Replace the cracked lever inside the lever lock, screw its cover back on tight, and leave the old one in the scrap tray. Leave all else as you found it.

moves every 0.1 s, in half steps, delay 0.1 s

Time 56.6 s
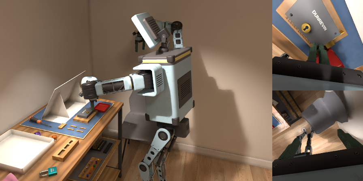C523 R515619753500600500554500584110e590565735 L425706623500600500449500586008e439633550

L499500497500382500500
L499500497500384500500
L501500498502384501500
L501500498502384501500e501502498
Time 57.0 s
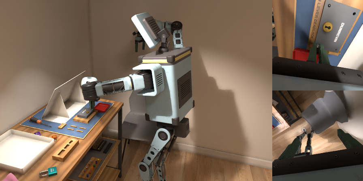C523 R515619753500600500554500584110e590565735 L424706623500600500401500515008e439634550

L501500498501384498500
L501500498501382498500
L503500499503382499500
L503500499503384499500
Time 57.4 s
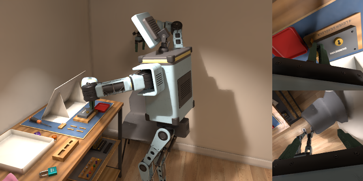C523 R515619753500600500554500584110e590565735 L424706623500600500427500432008e439635550

L503500499503384499500e500504500
L503500499501384498500
L504500500501384498500
L504500502503384499500
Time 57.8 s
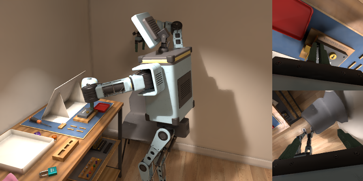C523 R515619753500600500554500584110e590565735 L424706622500600500507500400008e440637549

L504500502503384499500
L504500502503386499500e502504501
L504500502503398499500
L503500504503418499510
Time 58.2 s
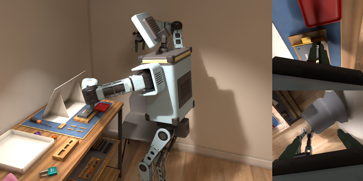C523 R515619752500600501554500584110e590565735 L424706622499600500582500442008e440639549

L503500504503452499508
hold
hold
L500500500500508500500
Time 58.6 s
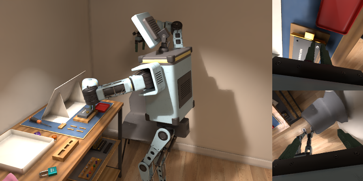C523 R515619753500600500554500584110e590565735 L425706623500600500598500479016e441640549

L500500500498550499500
L500500500498594499500
L500500500498614499500
L498498499499616502500e497486501
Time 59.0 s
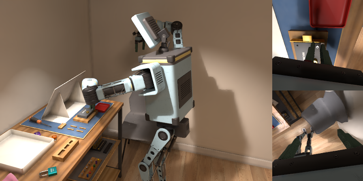C523 R515619753500600501554500584110e590565735 L425706623500600500583500444016e440640549

L500498500499616502500
L500500500497616501500
L500502500497618501500
L500500500498618499500
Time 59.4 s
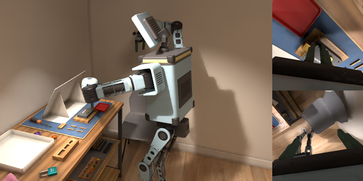C523 R515619753500600500554500584110e590565735 L425706622500600500509500400016e440637549

L501500498498616499500e497486501
L500500500499616502500
L500498500499616502500
L500500500497616501500
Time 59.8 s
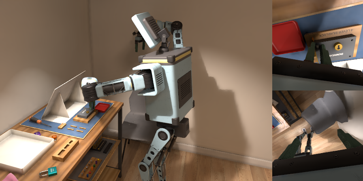C523 R515619753500600501554500584110e590565735 L424706623500600500428500431016e439635549

L498500499498616499500
L500500500498616499500
L500500500497616501500e496488503
L500500500497618501500
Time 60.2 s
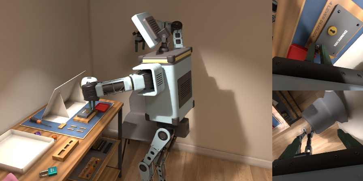C523 R515619753500600500554500584110e590565735 L424706622500600500401500512016e439634549

L500500500498618499500
L500500500498616499500
L500500500497616501500
L500500500497616501500
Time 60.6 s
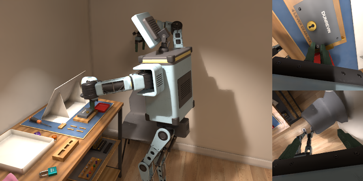C523 R515619753500600501554500584110e590565735 L424706623500600500448500585016e439632550

L500500500498616499500e497488501
L500500500498616499500
L500500500498616499500
L498500499498614499500
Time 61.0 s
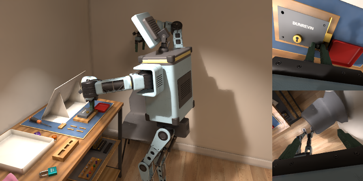C523 R515619753500600500554500584110e590565735 L425706623500600500533500594016e438630550

L499500497497602501500
L501500498499584502484
L500500500500548500500
L500500500500516500500
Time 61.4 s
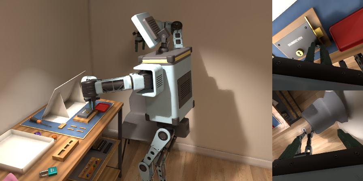C523 R515619753500600501554500584110e590565735 L425706622500600500590500544014e438630550

hold
hold
hold
L499500502500450500500e501496503
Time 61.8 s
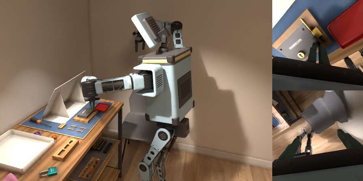C523 R515619753500600500554500584110e590565735 L425706622500600500593500538008e438630550

L499500502501400498500
L499500502503384499500
L499500502502384501500
L498500499502384501500
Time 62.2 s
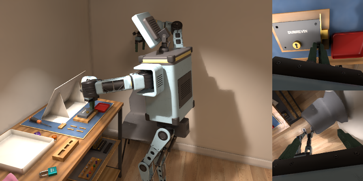C523 R515619753500600500554500584110e590565735 L425706623500600500546500589008e439630550

L498500499502384501500e499502497
L498500499502384501500
L498500499502382501500
L498500499502382501500
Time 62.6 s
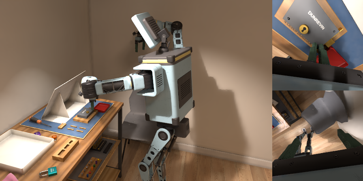C523 R515619753500600500554500584110e590565735 L425706623500600500460500592007e438631550

L498500499502384501500e502504496
L499500497502384501500
L499500497502382501500
L499500497503382499500
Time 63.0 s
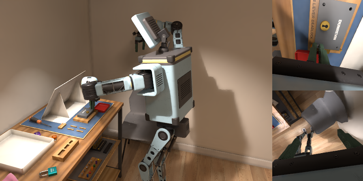C523 R515619753500600500554500584110e590565735 L424706623500600500403500526007e439633550

L501500498503384499500e501502498
L501500498500384500500
L501500498500384500500
L503500499503384499500
